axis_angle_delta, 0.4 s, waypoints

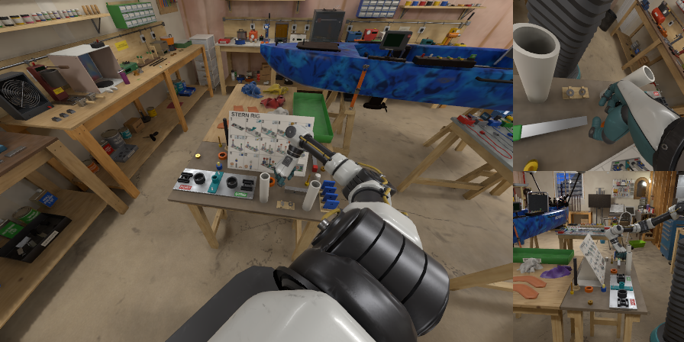R 334 -484 939, -2 -6 -100, -6 100 -6, 13, tips 17 26 106, 17 66 107, 6 43 74, -10 40 66, -22 39 59. Base. Head -41 47. Camera 50 -60 1546, 51 -45 -73, -66 -75 0

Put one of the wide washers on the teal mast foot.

position: -6.8 3.2 -3.2; rotation: 0.17 -0.02 0.98 21.6; gripper: 1.5; thumb: 0.0 -0.1 0.1; index: -0.1 0.2 0.1; middle: 0.0 0.0 0.1; ring: 0.0 0.0 0.1; little: 0.0 0.0 0.1
base: 0.0 0.0 0.0
head: 0.2 0.0
